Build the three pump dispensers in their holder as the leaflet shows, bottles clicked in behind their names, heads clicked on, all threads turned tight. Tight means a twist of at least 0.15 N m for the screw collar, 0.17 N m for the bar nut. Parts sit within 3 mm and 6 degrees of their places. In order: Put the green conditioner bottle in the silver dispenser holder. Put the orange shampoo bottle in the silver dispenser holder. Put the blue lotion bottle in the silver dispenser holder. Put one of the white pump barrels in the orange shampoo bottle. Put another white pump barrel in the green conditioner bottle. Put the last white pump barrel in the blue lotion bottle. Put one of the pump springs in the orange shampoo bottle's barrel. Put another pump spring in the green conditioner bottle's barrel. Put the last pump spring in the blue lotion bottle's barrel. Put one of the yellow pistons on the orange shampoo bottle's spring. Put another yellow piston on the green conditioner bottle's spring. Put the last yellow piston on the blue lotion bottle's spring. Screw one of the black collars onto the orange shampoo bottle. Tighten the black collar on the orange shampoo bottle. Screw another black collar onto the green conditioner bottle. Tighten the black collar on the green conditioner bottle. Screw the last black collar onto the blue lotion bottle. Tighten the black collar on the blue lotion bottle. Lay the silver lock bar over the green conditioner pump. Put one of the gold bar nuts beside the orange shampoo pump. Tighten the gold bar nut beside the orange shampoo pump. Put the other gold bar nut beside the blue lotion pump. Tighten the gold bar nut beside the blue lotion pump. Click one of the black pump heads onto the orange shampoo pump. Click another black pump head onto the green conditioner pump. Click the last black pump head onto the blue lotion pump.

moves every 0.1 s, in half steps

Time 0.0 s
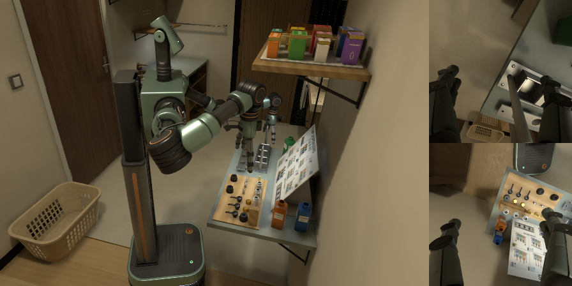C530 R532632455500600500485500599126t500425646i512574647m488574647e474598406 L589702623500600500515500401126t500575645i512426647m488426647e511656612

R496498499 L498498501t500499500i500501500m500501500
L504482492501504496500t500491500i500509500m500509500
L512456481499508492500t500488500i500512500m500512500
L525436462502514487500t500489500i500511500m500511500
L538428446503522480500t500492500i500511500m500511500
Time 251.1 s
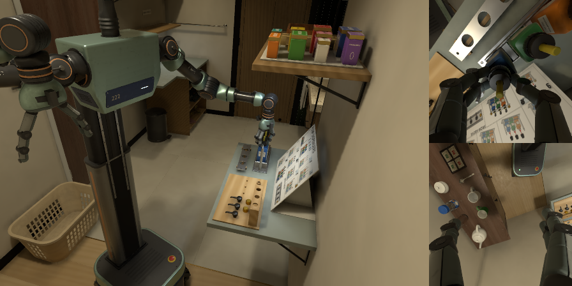C530 R413583388500600500555500583126t500425646i512574647m488574647e337549391 L571684569500600500587500550030t500524646i512475647m488479647e495618591

Lt500504500i500496500m500496500
Lt500509500i500491500m500490500
Lt500510499i500491499m500488500
hold
hold
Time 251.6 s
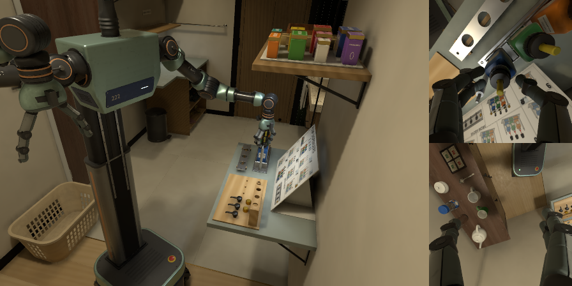C530 R413583388500600500555500583126t500425646i512574647m488574647e337549391 L571683569500600500587500550049t500533646i512467647m488469647e495618591

hold
hold
L498496501
L497472503
L492444507
L483440512500492500500
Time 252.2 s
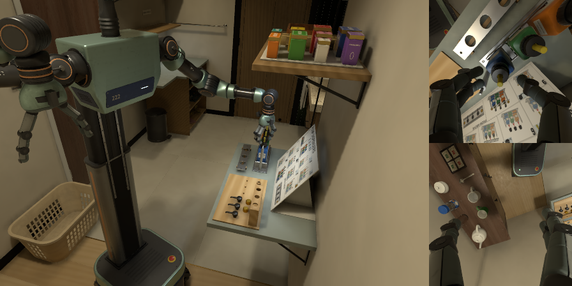C530 R413583388500600500555500583126t500425646i512574647m488574647e337549391 L571678569500600500587500550054t500536645i512465647m488465647e495616594

L475452519500480500500
L469472521500454500500
L469484521500428500500
L469494521498410501500
L473500520498408501500
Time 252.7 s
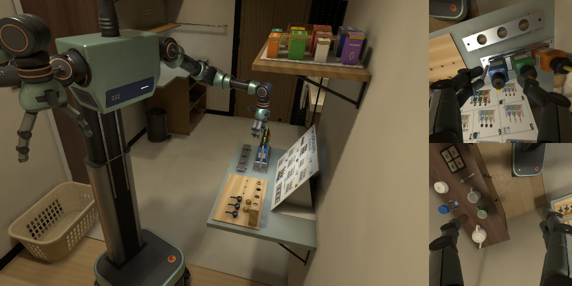C530 R413583388500600500555500583126t500425646i512574647m488574647e337549391 L563671575500600500547500588054t500536645i512465647m488465647e491607607

L471504521498406501500
L471506521500406500500
L470506523500406500500
L472508523500406500500
L473510520498406501500
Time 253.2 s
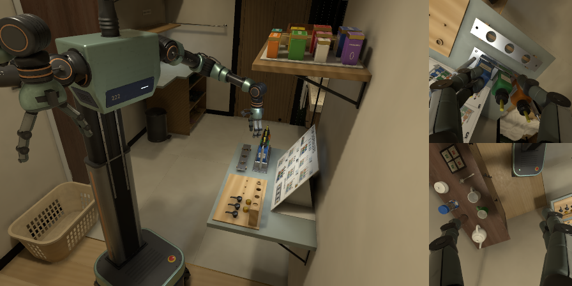C530 R413583388500600500555500583126t500425646i512574647m488574647e337549391 L556674580501600500465500594054t500536645i512465647m488465647e488597616

L473514520498404501500
L474516518500406500500
L476520517500408500500
L478522516500410500500
L481526513500418500500
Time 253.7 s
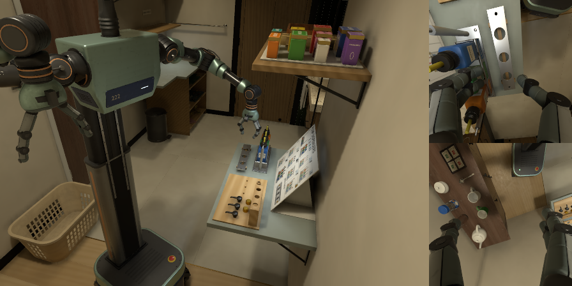C530 R413583388500600500555500583126t500425646i512574647m488574647e337549391 L550679584500600500407500538054t500536645i512465647m488465647e487589620

L485540512500444500500
L489558510500476500500
L492580507
L494596502
L497592499
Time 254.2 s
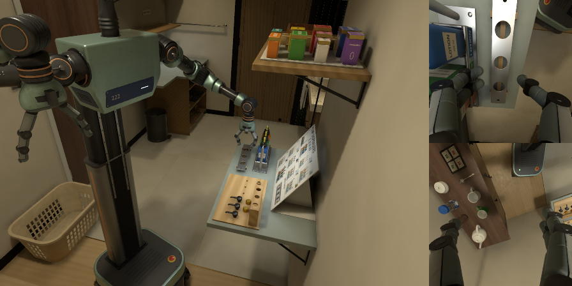C530 R413583388500600500555500583126t500425646i512574647m488574647e337549391 L548699586500600500402500521054t500536645i512465647m488465647e480608614

L497576499
L497544499
L498516501
hold
hold
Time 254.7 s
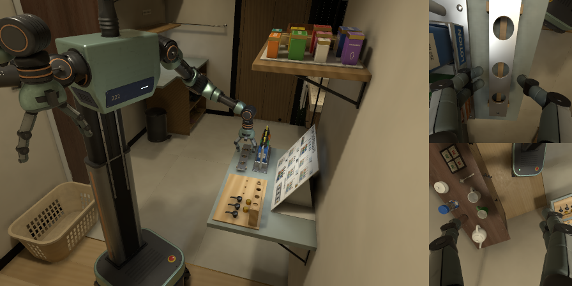C530 R413583388500600500555500583126t500425646i512574647m488574647e337549391 L548707585500600500402500521054t500536645i512465647m488465647e478617607

L498498501
L502498493 B498501502
L507498478500502500500 B496503505
L513498464498504501500 B493505509
L516500456498506501500 B491506513
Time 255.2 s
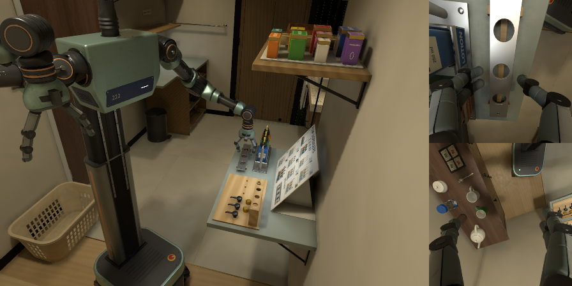C530 R414583390500600500554500584126t500425646i512574647m488574647e338549391 L548707584500600500402500521054t500536645i512465647m488465647e477620606

L520500448499506498500 B490507516
L521498446499506498500 B489508516
L521498446500506500500 B489508515
L518498454500506500500 B491506513
L511498464 B494505511
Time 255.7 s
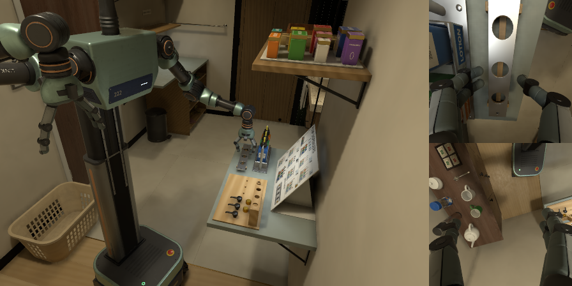C530 R418583397500600500550500587126t500425646i512574647m488574647e343549394 L548707586500600500402500521054t500536645i512465647m488465647e474626605

L505498479 B496503506
hold
L499498498
hold
hold
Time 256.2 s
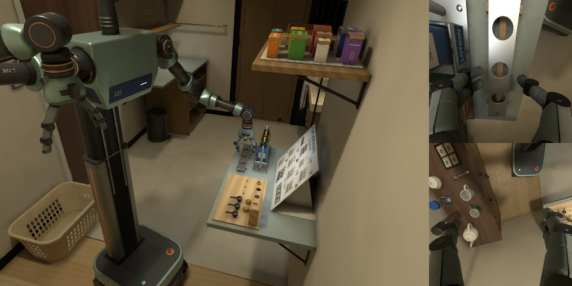C530 R419583398500600500549500587126t500425646i512574647m488574647e343549395 L548707585500600500402500521054t500536645i512465647m488465647e473627604

hold
hold
R497500503
R496506501e500506500 L498496501e501506504
R496516501e499512503 Le501512508
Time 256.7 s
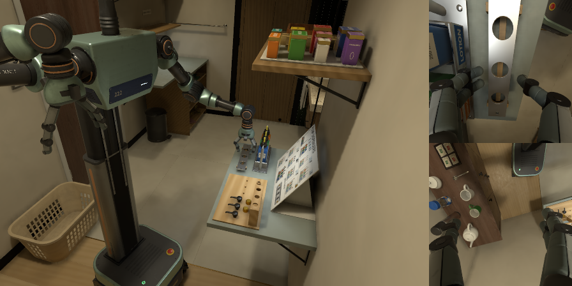C530 R419584398500600500549500587126t500425646i512574647m488574647e344550395 L548707585500600500402500521054t500536645i512465647m488465647e473627605

R496524501e499522503 Le501518515
R496530501e500530500 Le502522516
R496534501e500534500 Le502524518
R496536501e500536500 Le503524520
R496536501e500534500 Le504522518
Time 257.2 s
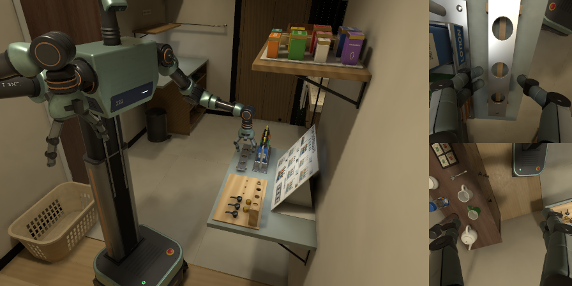C530 R419592398500600500549500587126t500425646i512574647m488574647e344558395 L548707585500600500402500521054t500536645i512465647m488465647e473633609

R496530501e500530500 Le503520516
R496526501e500526500 L498500501e504516511
R496516501e500518500 Le503512508
R498510501e500510500
Re500502500
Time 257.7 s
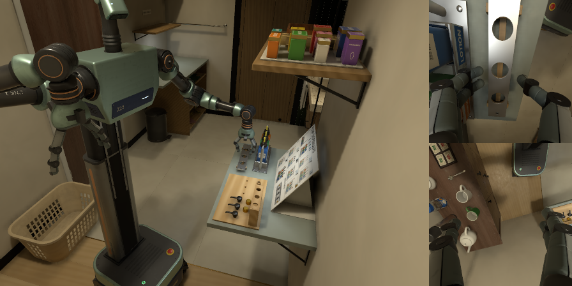C530 R419598398500600500549500587126t500425646i512574647m488574647e343564395 L548707585500600500402500521054t500536645i512465647m488465647e474637613

hold
hold
L499518498500502500500t500502500i500499500m500498500
L501536496i500498500
L501540496500502500500
L500530500i500499500
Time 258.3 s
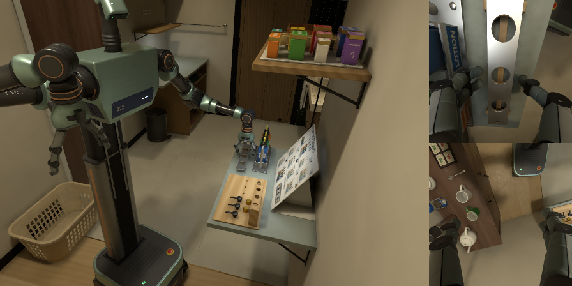C530 R419598398500600500549500587126t500425646i512574647m488574647e343563395 L548713585500600500402500522057t500537645i512463647m488464647e474639609

R496498501 L498516501
hold
hold
hold
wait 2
L501498502
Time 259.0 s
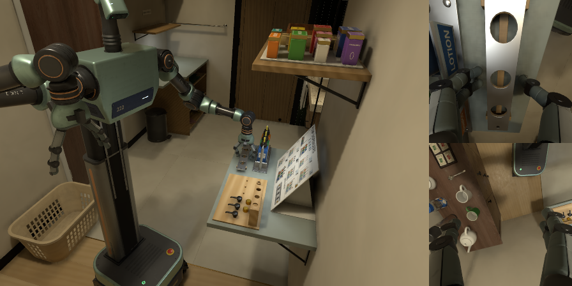C530 R419598398500600500549500587126t500425646i512574647m488574647e344564395 L548715585500600500402500522057t500538645i512463647m488464647e474640607

hold
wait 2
Lt500495500i500505500m500505500
L498500501
Lt500495500i500505500m500505500
Lt500495500i500505500m500505500
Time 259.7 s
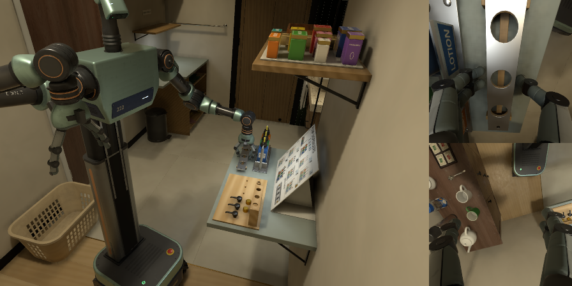C530 R419598398500600500549500587126t500425646i512574647m488574647e344564395 L548715585500600500402500522050t500534645i512467647m488467647e474640607

Lt500495500i500505500m500505500
Lt500501500i500505500m500505500
Lt500499500i500501500m500501500
Lt500494499i500503499m500504499
Lt500487497i500506498m500507498
Lt500485496i500509497m500510497
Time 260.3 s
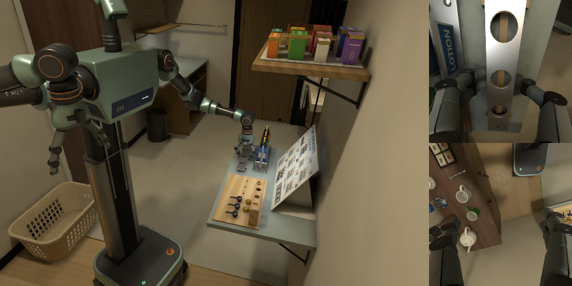C530 R419598398500600500549500587126t500425646i512574647m488574647e344564395 L548715585500600500402500522043t500531645i512471647m488471647e474640607

L498480501i500509498
L499446503i500510498m500511498
L501416502
L501396502
L508394497
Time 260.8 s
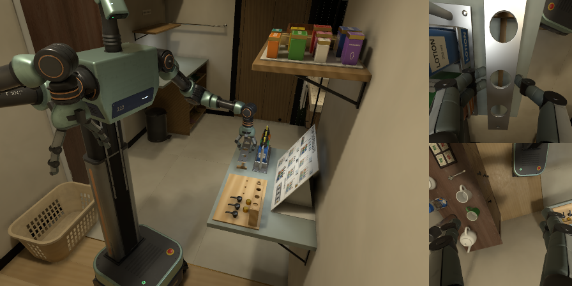C530 R419598398500600500549500587126t500425646i512574647m488574647e344564395 L549703585500600500402500522041t500530645i512471646m488472647e475634615

L523392492
L538402487
L551408482500502500500
L560412479
L565416481500502500500
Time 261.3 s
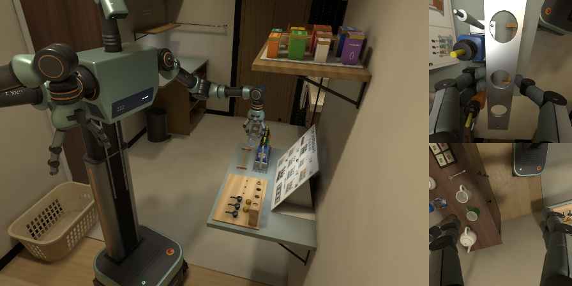C530 R419598398500600500549500587126t500425646i512574647m488574647e344564395 L559675581500600500403500523041t500530645i512472646m488472647e486628611

L565418492500502500500
L556426510
L545446525500502500500
L533474533
L519516529
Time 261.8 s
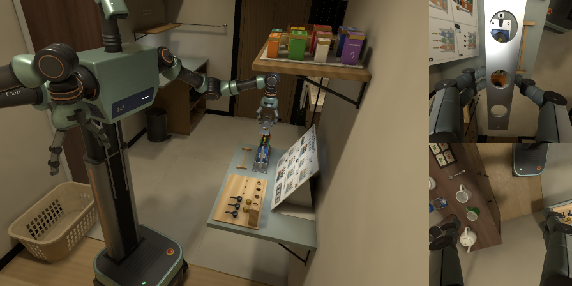C530 R419598398500600500549500587126t500425646i512574647m488574647e344564395 L574660584499600499403500525041t500530645i512471646m488472647e499622601

L509554520
L504576511
L501574504
L498552501
L496522501
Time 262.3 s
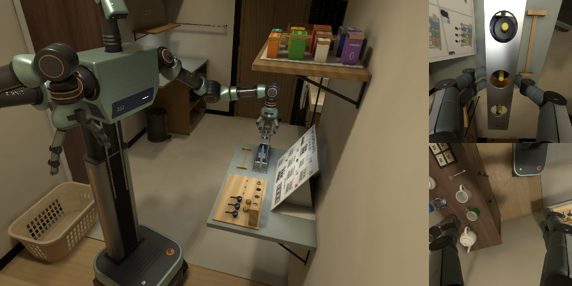C530 R419598398500600500549500587126t500425646i512574647m488574647e344564395 L576675587499600500403500525041t500530645i512472646m488472647e497626599

hold
L496496501
hold
hold
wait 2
L497496499
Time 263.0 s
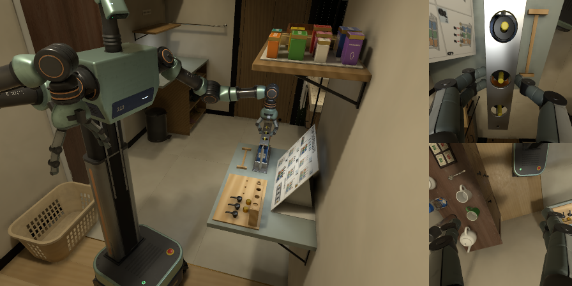C530 R419598398500600500549500587126t500425646i512574647m488574647e344564395 L575677587500600500403500525041t500530645i512472646m488472647e497626599

hold
hold
hold
L496502499502500499500
L496504499
L496504499502502499500
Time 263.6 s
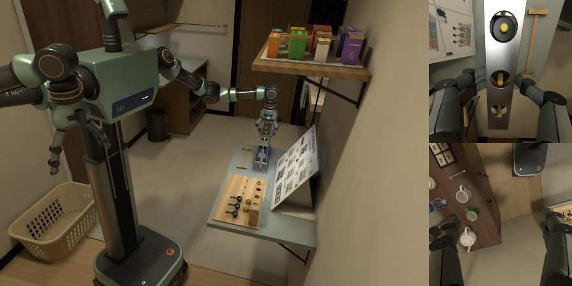C530 R419598398500600500549500587126t500425646i512574647m488574647e344564395 L575678586500600501403500525041t500530645i512472646m488472647e497627598

L498504501
L498506501
L498504501
L498502501
hold
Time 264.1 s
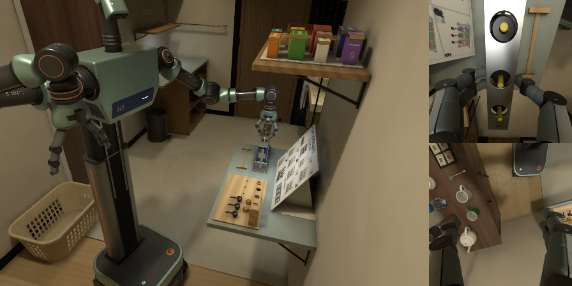C530 R419598398500600500549500587126t500425646i512574647m488574647e344564395 L575679586500600501403500525041t500530645i512472646m488472647e496627598

hold
hold
L496504501
L496510501
L496516501
L498514501
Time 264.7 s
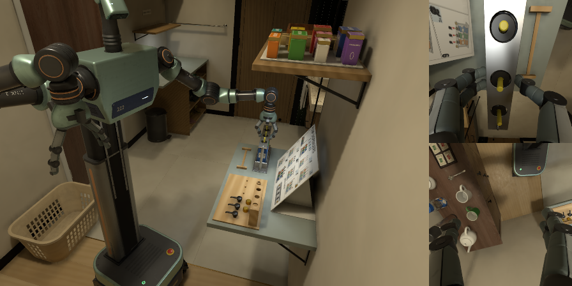C530 R419598398500600500549500587126t500425646i512574647m488574647e344564395 L575681586500600501403500525041t500530645i512472646m488472647e496628598

hold
hold
L498498501
hold
Lt500490498i500507499m500508498
Lt500497500i500502500m500503500
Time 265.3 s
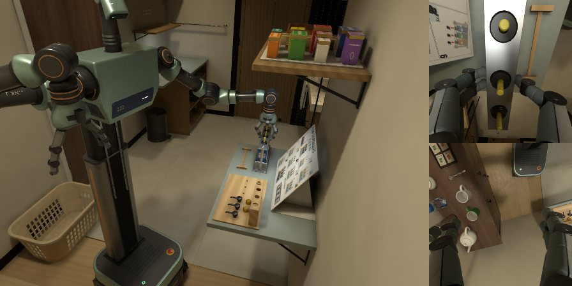C530 R419598398500600500549500587126t500425646i512574647m488574647e344564395 L575683586500600501403500525042t500530645i512471646m488472647e496628597

Lt500501500i500499500m500499500
Lt500502500i500498500m500498500
Lt500503500i500497500m500497500
Lt500503500i500497500m500497500
Lm500496500
Li500498500
L498494501
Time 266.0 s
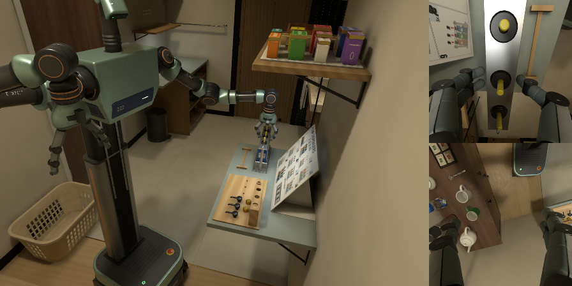C530 R419598398500600500549500587126t500425646i512574647m488574647e344564395 L575683586500600501403500525051t500534645i512467646m488466647e496628597

L495466498
L491436493i500499500
L479426478
L468436463500502500500
L452458443500518500500
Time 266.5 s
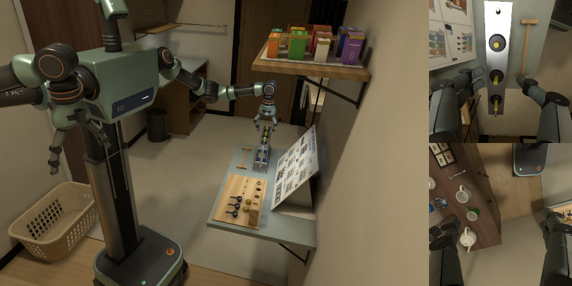C530 R419598398500600500549500587126t500425646i512574647m488574647e344564395 L570669580501600501404500527052t500535645i512466646m488466647e495627600

L441478428500534500500
L434498415500546500500
L431510412498548501500
L428520411499550496500
L428524411499550492500
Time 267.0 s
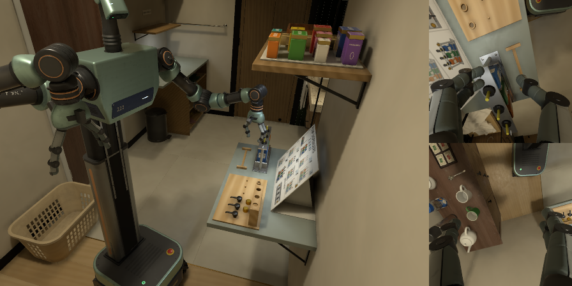C530 R419598398500600500549500587126t500425646i512574647m488574647e344564395 L553670557504600501423503564052t500535645i512466646m488466647e487637596

L431526412498550488500
L432528409497552486500
L438530409500550489500
L443532405501550496500
L453536402503550501500
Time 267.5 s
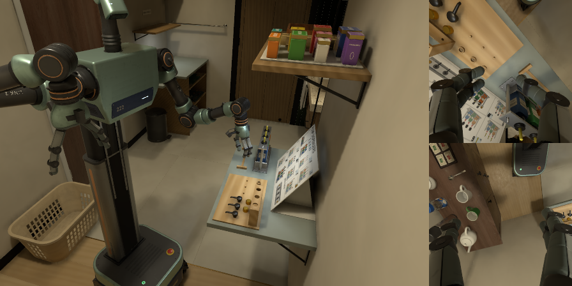C530 R419598398500600500549500587126t500425646i512574647m488574647e343564395 L539677536512599497456508589052t500535645i512466646m488466647e472652577

L462540399505550507500
L477544400508550510500
L494546405508548510500
L514550408506548506500
L530550415503548501500
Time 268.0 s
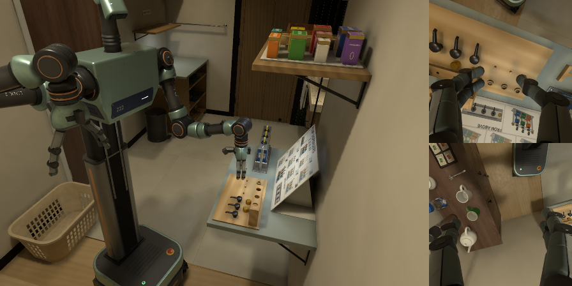C530 R419598398500600500549500587126t500425646i512574647m488574647e344564395 L536691507503600500503500600052t500535645i512466646m488466647e466652548

L540554416499550498500
L545554423499546498500
L539556437499540498500
L527554457499528498500
L514534480497514499500
